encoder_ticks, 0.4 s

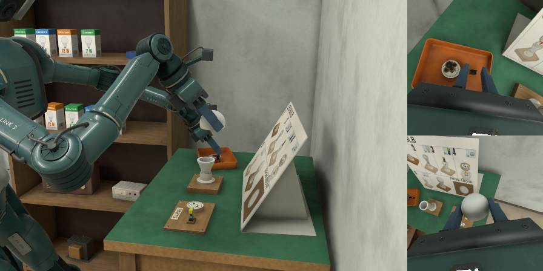R joints 65 40 -39 105 -127 95 32, 572 -217 308, 61 11 -79, 18 -98 0, 56. L joints 73 41 -91 65 -119 41 38, 683 307 65, 61 -1 -79, -1 -100 0, 28. Torso joints 412. Base. Camera 418 -1124 544, 14 95 -28, 99 -15 0
2785,2506,1600,3240,601,3130,2417,56,2883,2510,1008,2789,690,2513,2478,28,412,0,0,2048

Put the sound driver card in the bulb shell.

2785,2507,1600,3240,601,3130,2416,46,2942,2530,1026,2937,667,2625,2536,36,412,0,0,2048
